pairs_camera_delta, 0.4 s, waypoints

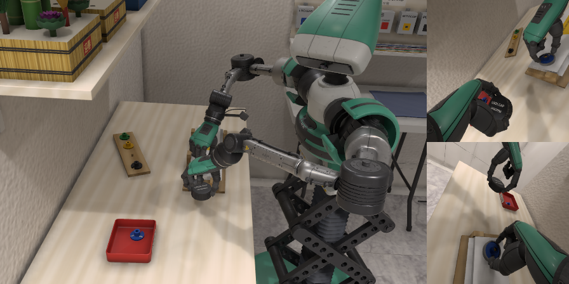R -26 71 1409, -4 86 50, -52 41 -75, 22, tips 15 21 124, 15 72 126, 6 44 72, -10 40 65, -22 40 58. L -33 135 1203, -5 86 51, 90 27 -35, 49, tips 16 -15 124, 24 -78 125, 6 -80 126, -10 -43 55, -22 -42 50. Base. Camera 864, 4 -86 -51

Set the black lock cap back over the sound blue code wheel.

R: position x=-5 y=-46 z=-8 rotation rx=-1.0 ry=-0.4 rz=+0.6 grip=-4 thumb thumb_x=+0 thumb_y=+3 thumb_z=+0 index index_x=+0 index_y=-2 index_z=-1 middle middle_x=+0 middle_y=+0 middle_z=+3 ring ring_x=+0 ring_y=+0 ring_z=+1 little little_x=+1 little_y=-1 little_z=+2 | L: position x=+0 y=+0 z=+0 grip=-15 thumb thumb_x=+3 thumb_y=-32 thumb_z=-8 index index_x=-2 index_y=+15 index_z=-2 middle middle_x=+0 middle_y=+18 middle_z=-5 ring ring_x=+0 ring_y=+1 ring_z=+0 little little_x=+0 little_y=+0 little_z=+0 | base forward=+0 left=+0 turn_left=+0.0
